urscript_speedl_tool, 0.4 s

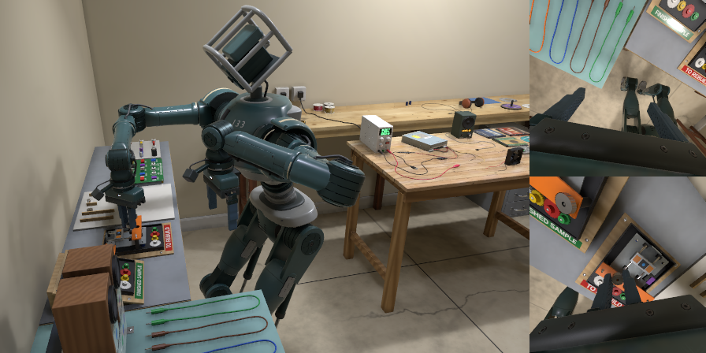R -409 659 1105, 0 100 0, -91 0 41, 19. L -105 523 923, 0 100 0, -49 0 87, 110. Base. Camera 755, 0 41 91, 100 0 0

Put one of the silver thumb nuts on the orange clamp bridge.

speedl(in_tool([0.018, -0.063, 0.011, 0.01, -0.01, -0.69]), a=5) # right
rq_move(221) # right
speedl(in_tool([0.000, 0.000, 0.000, 0.00, 0.00, 0.00]), a=5) # left
rq_move(0) # left
set_base([0.000, 0.000, 0.000])
